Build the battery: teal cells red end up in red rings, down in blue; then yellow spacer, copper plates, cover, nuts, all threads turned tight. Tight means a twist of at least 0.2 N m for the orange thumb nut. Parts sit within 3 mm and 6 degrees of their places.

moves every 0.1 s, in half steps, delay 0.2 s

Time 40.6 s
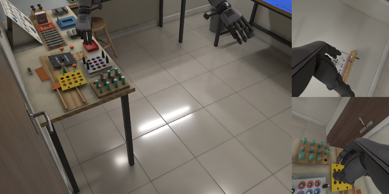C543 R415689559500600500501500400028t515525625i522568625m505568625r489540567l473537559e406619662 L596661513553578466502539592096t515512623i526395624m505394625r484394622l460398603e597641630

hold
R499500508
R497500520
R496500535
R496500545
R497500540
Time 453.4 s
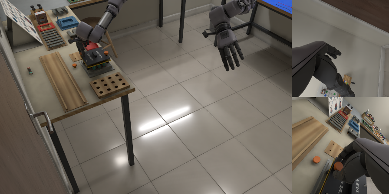C543 R396721577501600500435500576024t516527625i522566625m505566625r488543556l472540551e459649624 L579666472540578451531539587096t515512623i526395624m505394625r484394622l460398603e617646582

R500498500498382501500r500499502l500499501
R500498500498382501500
R500498500498382501500
R501498502497388500500r500499503l500499503
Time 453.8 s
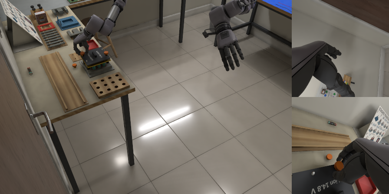C543 R396721577501600501401500511027t516526625i522568625m505567625r488542556l472540551e461647641 L579666472540578451531539587096t515512623i526395624m505394625r484394622l460398603e617646582

R501498502497394500500
R500496500497406500500
R500496500497420500500
R498498501499430498500
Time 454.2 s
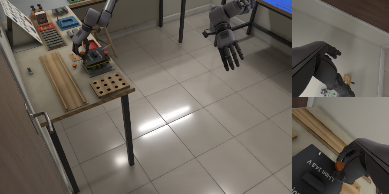C543 R397721577500600501426501433027t516526625i522568625m505567625r488541560l473538554e452638657 L579666472540578451531539587096t515512623i526395624m505394625r484394622l460398603e617646582

R498500501499430498500
R498500501500428500500
R500500500500428500500
R500498500502426499500
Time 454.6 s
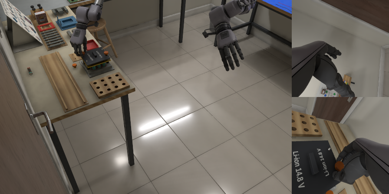C543 R396721578500600501473500404027t516526625i522568625m505568625r488541560l473538554e440630659 L579666472540578451531539587096t515512623i526395624m505394625r484394622l460398603e617646582

R500498500500418497500
R500498500500406497500r500500501l500500501
R499498498500398497500
R499498498502390499500
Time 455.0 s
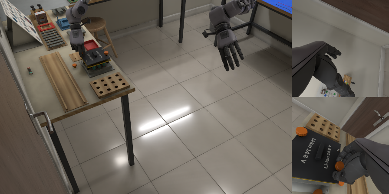C543 R396721578499600500538501408027t516526625i522568625m505568625r489541560l473538554e427626647 L579666472540578451531539587096t515512623i526395624m505394625r484394622l460398603e617646582

R500500500502384499500
R500500500503384498500m500501500r500500501l500500501
R502498499504402499500r500499502l500500502
R503498498504422499500
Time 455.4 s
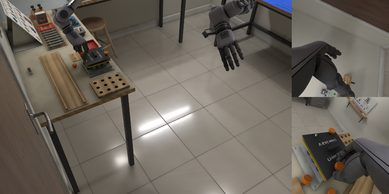C543 R395721578499600498594500466027t516526625i522568625m505567625r489541561l473538555e426632622 L579666472540578451531539587096t515512623i526395624m505394625r484394622l460398603e617646582

R502500503506454501500t499500500r500500503l500499502
Rl500499502
R500500503503496500500r500500502
Rl500500501
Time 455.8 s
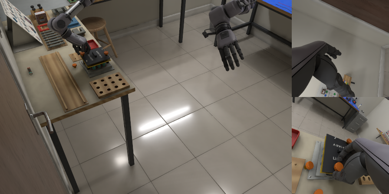C543 R396720577500600499599500512028t516526625i522568625m505568625r489540563l473538557e429633611 L579666471540578451531539587096t515512623i526395624m505394625r484394622l460398603e617646582

Rr500500501
Rt500501500i500499500r500500501
R500500500t500505500i500496500m500496500
R499502498500504500500t500506500i500495500
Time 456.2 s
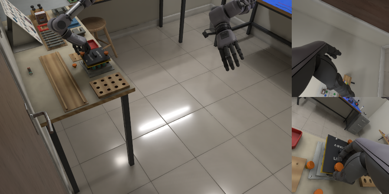C543 R396720577500600500599500514028t515526625i522568625m505568625r489540566l473537559e429633610 L579666472540578451531539587096t515512623i526395624m505394625r484394622l460398603e617646582

R500502500500508500500i500495500m500496500
R500500500500510500500t500499500i500495500m500495500
R501500502500526500500t500504498i500498499m500499499
R500500500500546500500t501510498i500497499m500498499r500500497l500501498
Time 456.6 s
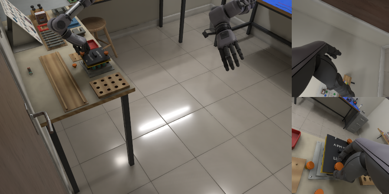C543 R396720577500600500599500510021t515529625i522564626m505565625r489540566l473537559e429633610 L579666472540578451531539587096t515512623i526395624m505394625r484394622l460398603e617646582

R498502501500572500500t502512497l500500497
R501502502498600501500t502510498i500497499m500497499r500500497
R503500500498614501500i500495499m500496499r500500497l500500498
R503500500497616500500r500500497l500500498
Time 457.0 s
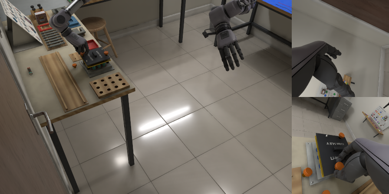C543 R395721577499600501591501459019t515531624i522564626m505565625r489540563l473538557e426631627 L579666471539578451531539587096t515512623i526395624m505394625r484394622l460398603e617646582

R503500500497606500500r500500497l500500498
R503500500497598500500
R501502502498590501500m500496498r500501497l500501498
R501502502498582501500
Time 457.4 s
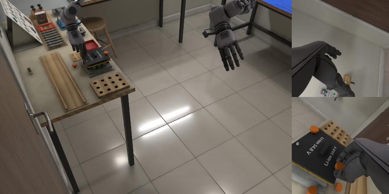C543 R396721577500600501542501409019t514531624i522564626m505565625r489540560l473538554e426627646 L579666472540578451531539587096t515512623i526395624m505394625r484394622l460398603e617646582

R501502502498574501500
R501500502498570501500r500501498l500501498
R502500499498572501500
R502502499500572503500
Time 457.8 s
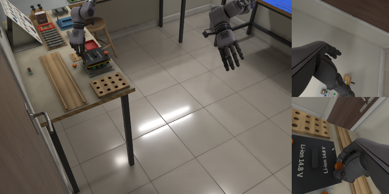C543 R396721577501600501484501401019t514531624i522564626m505565625r488541557l473539553e435627657 L579666471540578451531539587096t515512623i526395624m505394625r484394622l460398603e617646582

R500500500500572503500
R500502500500580503500
R500502500501592502500
R500502500501604502500
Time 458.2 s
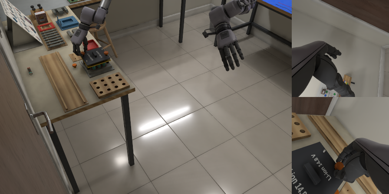C543 R396721577501600500434501425019t515531624i522565626m505565625r488542556l472539551e448635658 L579666472540578451531539587096t515512623i526395624m505394625r484394622l460398603e617646582

R500502500501610502500
R500500500501614502500
R498500501501616502500
R498502501503618500500
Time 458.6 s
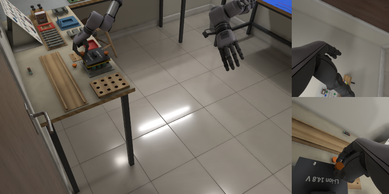C543 R396721577501600499400501493019t515531624i522565626m505565625r488542556l472539551e459644648 L579666471540578451531539587096t515512623i526395624m505394625r484394622l460398603e617646582

R498502501503616500500
R501500502503614500500
R501500502502614499500
R500500503502602499500
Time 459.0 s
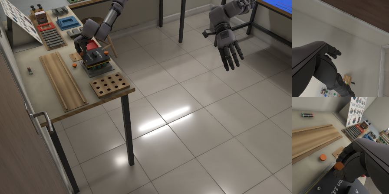C543 R396721576499600499440501580019t515530624i522564626m505564625r488542556l472539551e458648620 L579666471540578451531539587096t515512623i526395624m505394625r484394622l460398603e617646582

R501500502503582498500
R501500502502556499500
R501500502502526499500
hold
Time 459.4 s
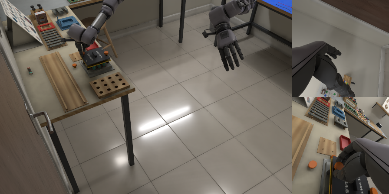C543 R395721576500600500494500600019t515530624i522564626m505564625r488542556l472539551e451645608 L579666471540578451531539587096t515512623i526395624m505394625r484394622l460398603e617646582

hold
R501500502500496500500t501507498m500498499r500501500l500501500
R501500502500490500500t500503500i500498500m500499500
R503500500500472500500t500499500i500501500m500501500r500499500l500499500
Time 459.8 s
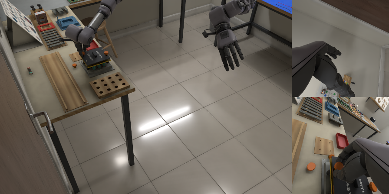C543 R395721577500600500500500600019t515530624i522564626m505564625r488542556l472540551e449644606 L579666471540578451531539587096t515512623i526395624m505394625r484394622l460398603e617646582

R503500500500448500500r500499500l500499500
R503502500500420500500i500501500m500501500
R500502500498394501500t500499500i500501500m500502500
R503500500498384501500t500498500i500502500m500503500
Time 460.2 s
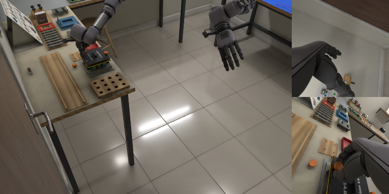C543 R396721577500600500472500596023t515528625i522566626m505565625r488542556l472539551e452646609 L579666471540578451531539587096t515512623i526395624m505394625r484394622l460398603e617646582

R501498502500380500500t500497500i500503500
R500498500500380500500m500501500
R500498500498382501500m500499500
R502498499498382501500i500500499m500499500r500499504l500499504
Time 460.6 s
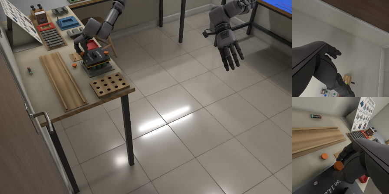C543 R396721577501600501405500532028t515526625i522569626m505568625r488542556l472539551e461648635 L579666472540578451531539587096t515512623i526395624m505394625r484394622l460398603e617646582

R500498500497382500500r500498506
R500496500497388500500m500501501r500498506l500499506
R500496500497396500500r500500505
R502496499497406500500l500500503
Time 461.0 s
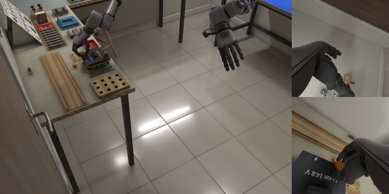C543 R396721577500600502413501451028t515525625i522569625m505567625r489540561l473538555e455640654 L579666472540578451531539587096t515512623i526395624m505394625r484394622l460398603e617646582

R500496500496420501500r500500502
R500498500497426500500l500500501
R498498501500430500500r500500501
R497496500500428500500
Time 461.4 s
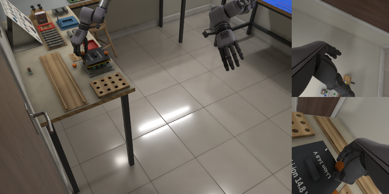C543 R397721578500600501459501409029t515525625i522569625m505568626r489540565l473538558e444632659 L579666472540578451531539587096t515512623i526395624m505394625r484394622l460398603e617646582

R499498498499428498500m500499499
R499498498499428498500
R499498498500418500500
R499496498502408499500
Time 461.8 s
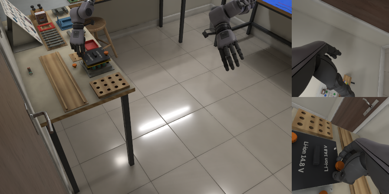C543 R396721578499600501505501400028t515525625i522569625m505568625r489540565l473538559e434627656 L579666472540578451531539587096t515512623i526395624m505394625r484394622l460398603e617646582

R499496498500398497500
R499498498500388497500
R499500498502382499500
R499500498502384499500i500499500
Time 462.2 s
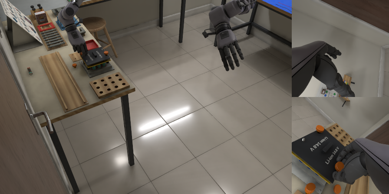C543 R396721578499600500570501428028t515525625i522569625m505568625r489540565l473538559e426627643 L579666472540578451531539587096t515512623i526395624m505394625r484394622l460398603e617646582

R502498499503396498500r500500501l500500501
R502498499504422499500
R500500503504452502500
R498500501504480502500
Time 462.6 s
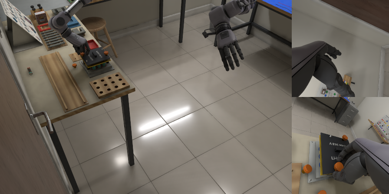C543 R396721577501600498600499499028t515525625i522568625m505568625r489540566l473538559e427633616 L579666471540578451531539587096t515512623i526395624m505394625r484394622l460398603e617646582

hold
hold
hold
hold
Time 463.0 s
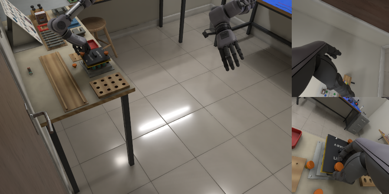C543 R396721577500600500599500514028t515525625i522568625m505568625r489540566l473538560e429633609 L579666472540578451531539587096t515512623i526395624m505394625r484394622l460398603e617646582

Rt500503500i500498500m500499500
R500498500500504500500t500506499i500496500m500496500
R500498500500508500500i500496500
R500500503500514500500t499500500i500495500m500496500
R501500502500532500500i500495500m500498500
R501500502500554500500t500502500i500499500m500499500
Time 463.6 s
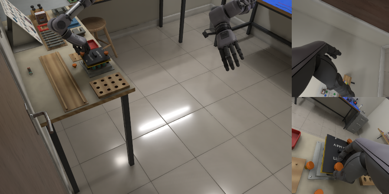C543 R396720577500600500600500510022t515528624i522564625m505565625r489540566l473538560e428633611 L579666472540578451531539587096t515512623i526395624m505394625r484394622l460398603e617646582

R498502501498580501500t501508498i500499499m500499499r500500499l500500499
R498502501498604501500t502511497i500499499m500497499r500500497l500500497
R501500502498616501500t502509498i500497499
R503500500497614500500t501507499i500496499r500500497
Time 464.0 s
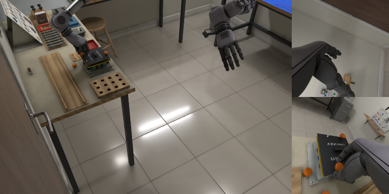C543 R396721577499600501596501472021t514528624i522563625m505565625r489540566l473538560e427632622 L579666471540578451531539587096t515512623i526395624m505394625r484394622l460398603e617646582

R500500500497606500500t501506499m500494498r500500497l500500498
R500500500498600501500l500500498
R500500500498588501500r500500497l500500498
R500500503497578502500m500495498l500500498
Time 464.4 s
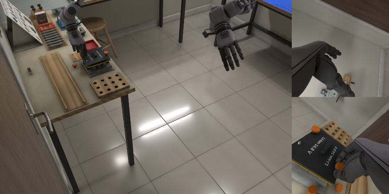C543 R396721577500600502535502407020t515530624i522564625m505565625r489540561l473538556e428626651 L579666472540578451531539587096t515512623i526395624m505394625r484394622l460398603e617646582

R500500503498572501500r500501497l500501498
R498500501498570501500
R500500500500570503500i500495499m500494498r500501498l500501498
R501500502500572503500r500501498l500501498
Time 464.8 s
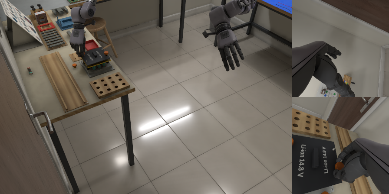C543 R396721577501600501484501401020t515531624i522564625m505566626r489541559l473538554e436628658 L579666471540578451531539587096t515512623i526395624m505394625r484394622l460398603e617646582

R498500501500574503500
R498502501500586503500t500505498r500501499l500501499
R498502501501598502500
R498500501501610502500
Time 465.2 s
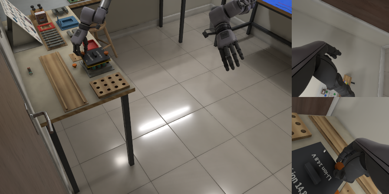C543 R396721577501600500435501424020t516531624i522564626m505566626r488542556l472539551e449636658 L579666471540578451531539587096t515512623i526395624m505394625r484394622l460398603e617646582

R500500503502612503500
R500500503501614502500
R500502503503614500500
R500502503503614500500
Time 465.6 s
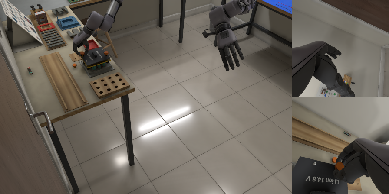C543 R396721576500600499400500503020t516530624i522564626m505565625r488543556l472540551e461647641 L579666471540578451531539587096t515512623i526395624m505394625r484394622l460398603e617646582

R501500502502616499500t499505499i500497499m500496498
R502500503502616499500t499506499i500496499
R502500503503612498500
R501500502503598498500
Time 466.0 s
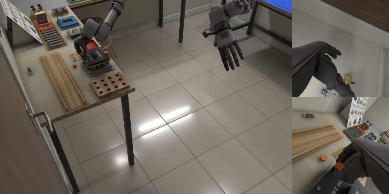C543 R396721576499600499430501571020t516530624i522564625m505564625r488543556l472540551e459649623 L579666471540578451531539587096t515512623i526395624m505394625r484394622l460398603e617646582

R501500502502570499500t500507498m500497499
R501500502500542500500
hold
R501500502502502499500
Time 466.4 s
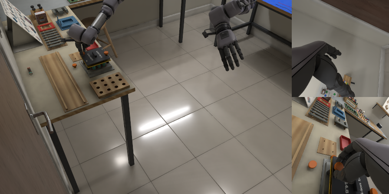C543 R396721577500600500497500600020t514529624i522564625m505563624r488543556l472540551e449644606 L579666471540578451531539587096t515512623i526395624m505394625r484394622l460398603e617646582

hold
R503500500500500500500
hold
Rt501506499i500497499
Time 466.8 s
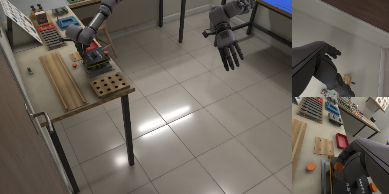C543 R395721577500600500500500600020t514529624i522563625m505563624r488543556l472540551e449644606 L579666471540578451531539587096t515512623i526395624m505394625r484394622l460398603e617646582

R500500500500496500500t501503500i500499500m500499500
R500500500500492500500t500499500i500501500m500501500
R503500500500478500500
R503500500500456500500i500501500m500501500
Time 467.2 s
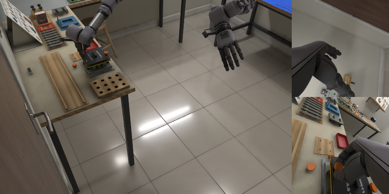C543 R396721577500600500498500600021t514529624i522564626m505564625r488543556l472540551e449644606 L579666472540578451531539587096t515512623i526395624m505394625r484394622l460398603e617646582

R502502499500426500500t500499500i500501500m500501500
R500502500500400500500t500498500i500502500m500502500
R500500500500388500500
R501500502500384500500t500499500
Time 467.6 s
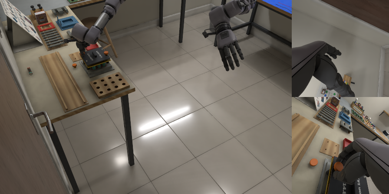C543 R396721577500600500457500590024t514527624i522566626m505565625r488543556l472540551e457648617 L579666472540578451531539587096t515512623i526395624m505394625r484394622l460398603e617646582

R501498502498384501500i500501500m500501500r500499502l500499502
R500498500498382501500r500499504l500499503
R500500500497380500500r500499504l500499504
R500500500497382500500r500499503l500499502
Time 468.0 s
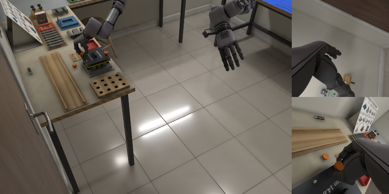C543 R396721577500600501403500526027t514526624i522568626m505567625r488542557l472539552e461647640 L579666472540578451531539587096t515512623i526395624m505394625r484394622l460398603e617646582

R501498502497390500500r500499503l500499502
R501498502497398500500
R500498500497406500500
R498498501497418500500
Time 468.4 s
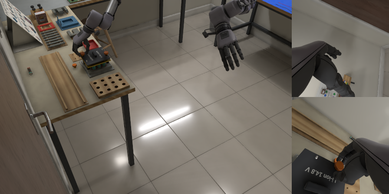C543 R397721577500600501417501444028t514526624i522568626m505567625r489541561l473538555e453638656 L579666472540578451531539587096t515512623i526395624m505394625r484394622l460398603e617646582

R498498501499426498500
R498498501500430500500
R498500501500430500500
R500500500502430499500
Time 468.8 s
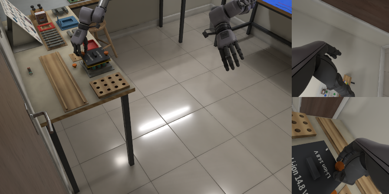C543 R396721578499600500464500407028t514526624i522568626m505568625r489540562l473538556e441631659 L579666472540578451531539587096t515512623i526395624m505394625r484394622l460398603e617646582

R500498500502428499500
R500498500500420497500
R500500500500408497500
R499498498500398497500
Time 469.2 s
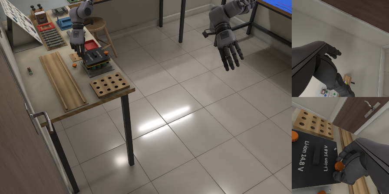C543 R396721578498600501509501400027t514526624i522568626m505567625r489540562l473538556e432626655 L579666472540578451531539587096t515512623i526395624m505394625r484394622l460398603e617646582

R500498500502392499500
R500500500503384498500r500500501l500500501
R500500500503384498500m500501500r500500502l500500502
R502498499503394498500
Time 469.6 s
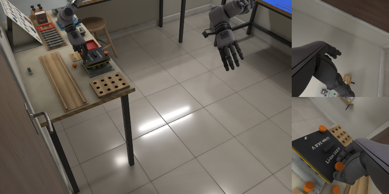C543 R396721578498600499581501441027t514526624i522568626m505567625r489540562l473538556e426630631 L579666472540578451531539587096t515512623i526395624m505394625r484394622l460398603e617646582

R503498500504414499500t501500500r500500502l500500502
R502500499506442501500
R501500502506474501500
Rr500500501l500500501
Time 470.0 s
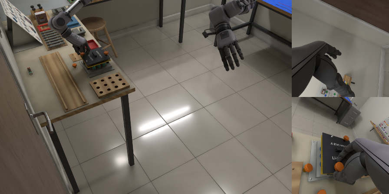C543 R396721577500600498600500507028t515526624i522568626m505568625r489540565l473538558e429633610 L579666471540578451531539587096t515512623i526395624m505394625r484394622l460398603e617646582

hold
hold
Rt500503500i500496499m500498500
R500500500500504500500t500504500i499494499m500496500
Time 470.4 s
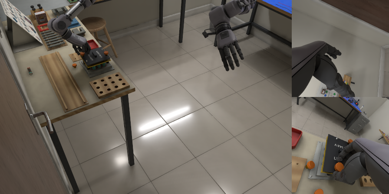C543 R396721577500600500599500514028t515526624i522568626m505568625r489540566l473538559e429633609 L579666472540578451531539587096t515512623i526395624m505394625r484394622l460398603e617646582

R500500500500508500500t500504500m500496501
R500500500500514500500t500499500i500496500m500496500
R500500500500532500500i500502500m500496500
R500500500500554500500t500502500i500501500m500499500
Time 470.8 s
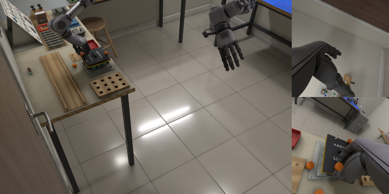C543 R396721577500600500599500511022t515528624i522564625m505565625r489540566l473538559e429633610 L579666472540578451531539587096t515512623i526395624m505394625r484394622l460398603e617646582

R500502503500582500500t501507499i500498499m500498499r500500499l500500499
R500500503498604501500t501512497i500495499m500496498r500500497l500500497
R500500503498614501500t501512497i500494499m500494498
R501500502497612500500m500493497r500500497
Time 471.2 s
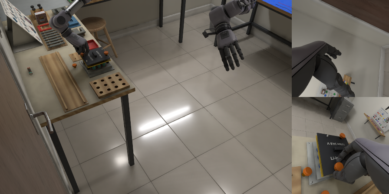C543 R396721577499600501596501472022t515528624i522564625m505564626r489540566l473538559e427632621 L579666471540578451531539587096t515512623i526395624m505394625r484394622l460398603e617646582

R501500502497608500500t501509498i500494499m500492497r500500497l500500498
R501500502498598501500l500500498
R500500503498588501500r500500497l500500498
R500500503497578502500l500501498
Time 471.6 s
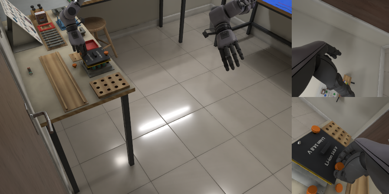C543 R396721577500600502536502407019t514530624i522564625m505565625r489540561l473538556e428626651 L579666471540578451531539587096t515512623i526395624m505394625r484394622l460398603e617646582

R500500503498572501500r500501497l500501498
R501500502498570501500
R501500502500570503500r500501498l500501498
R501500502500570503500
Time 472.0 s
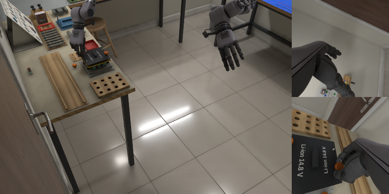C543 R396721577501600501478501402019t515530624i522564626m505565626r488541558l473539553e440630658 L579666471540578451531539587096t515512623i526395624m505394625r484394622l460398603e617646582

R501500502500574503500
R501502502501582502500t502509498r500501499l500501499
R501502502501598502500
R500500503501608502500
